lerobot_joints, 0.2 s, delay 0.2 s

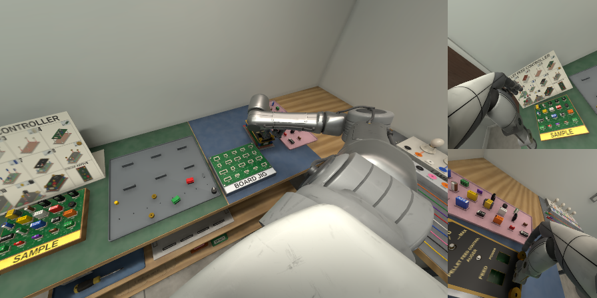R joints 8 75 -27 112 51 -111 151, 419 -614 58, 0 0 -100, -52 -86 0, 12, tips 17 32 122, 18 72 123, 7 49 67, -11 47 60. L joints 52 73 -16 126 73 -100 54, 579 344 417, 0 0 -100, -100 0 0, 104, tips 9 10 133, 25 -112 135, 6 -113 135, -11 -113 131. Torso joints 822. Base. Head -39 48. Camera 115 -51 639, 51 -42 -75, -63 -77 0
{"right_j1.pos": 8.2, "right_j2.pos": 74.8, "right_j3.pos": -27.4, "right_j4.pos": 112.0, "right_j5.pos": 51.1, "right_j6.pos": -111.0, "right_j7.pos": 150.8, "right_grip.pos": 12, "right_thumb_x.pos": 16.7, "right_thumb_y.pos": 32.1, "right_thumb_z.pos": 121.9, "right_index_x.pos": 17.7, "right_index_y.pos": 72.1, "right_index_z.pos": 122.8, "right_middle_x.pos": 6.8, "right_middle_y.pos": 48.7, "right_middle_z.pos": 67.3, "right_ring_x.pos": -10.7, "right_ring_y.pos": 47.2, "right_ring_z.pos": 59.8, "left_j1.pos": 51.9, "left_j2.pos": 73.4, "left_j3.pos": -16.2, "left_j4.pos": 126.3, "left_j5.pos": 73.2, "left_j6.pos": -99.5, "left_j7.pos": 53.9, "left_grip.pos": 100, "left_thumb_x.pos": 8.8, "left_thumb_y.pos": 9.9, "left_thumb_z.pos": 133.1, "left_index_x.pos": 24.9, "left_index_y.pos": -112.5, "left_index_z.pos": 134.8, "left_middle_x.pos": 6.5, "left_middle_y.pos": -112.6, "left_middle_z.pos": 135.3, "left_ring_x.pos": -11.4, "left_ring_y.pos": -113.3, "left_ring_z.pos": 131.3, "t1.pos": 822.2, "forward.pos": 0.0, "left.pos": 0.0, "turn_left.pos": 0.0, "pan.pos": -39.3, "tilt.pos": 48.3}

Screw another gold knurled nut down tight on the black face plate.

{"right_j1.pos": 2.3, "right_j2.pos": 82.1, "right_j3.pos": -30.4, "right_j4.pos": 118.1, "right_j5.pos": 42.4, "right_j6.pos": -96.1, "right_j7.pos": 136.6, "right_grip.pos": 14, "right_thumb_x.pos": 16.9, "right_thumb_y.pos": 30.3, "right_thumb_z.pos": 121.9, "right_index_x.pos": 18.1, "right_index_y.pos": 72.5, "right_index_z.pos": 123.3, "right_middle_x.pos": 6.8, "right_middle_y.pos": 47.7, "right_middle_z.pos": 76.4, "right_ring_x.pos": -10.6, "right_ring_y.pos": 42.8, "right_ring_z.pos": 69.0, "left_j1.pos": 51.8, "left_j2.pos": 73.5, "left_j3.pos": -16.1, "left_j4.pos": 126.5, "left_j5.pos": 73.2, "left_j6.pos": -99.5, "left_j7.pos": 54.0, "left_grip.pos": 100, "left_thumb_x.pos": 8.8, "left_thumb_y.pos": 9.9, "left_thumb_z.pos": 133.1, "left_index_x.pos": 24.9, "left_index_y.pos": -112.5, "left_index_z.pos": 134.8, "left_middle_x.pos": 6.5, "left_middle_y.pos": -112.6, "left_middle_z.pos": 135.3, "left_ring_x.pos": -11.4, "left_ring_y.pos": -113.3, "left_ring_z.pos": 131.3, "t1.pos": 822.7, "forward.pos": 0.0, "left.pos": -0.1, "turn_left.pos": 0.0, "pan.pos": -39.2, "tilt.pos": 48.3}
